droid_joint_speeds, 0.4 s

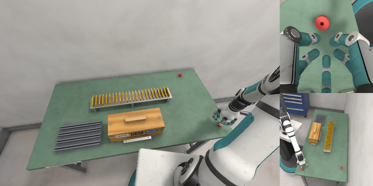R joints 37 28 117 1 35 -152, 435 -276 85, 0 1 -100, -42 91 1, 34, tips 0 -30 145, 21 -7 144, 13 18 144, -13 18 144, -21 -7 144. Torso joints 667. Base. Camera 16 194 827, 61 7 -79, 12 -99 0

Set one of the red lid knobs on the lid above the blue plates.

[0.10, 0.16, -0.14, 0.00, -0.02, -0.32, 0.81, 0.000, 0.016, -0.007, -0.028, 0.012, -0.011, -0.017, -0.023, -0.011, 0.017, -0.022, -0.014, 0.028, 0.009, -0.014, 0.000, 0.000, 0.000, 0.000]
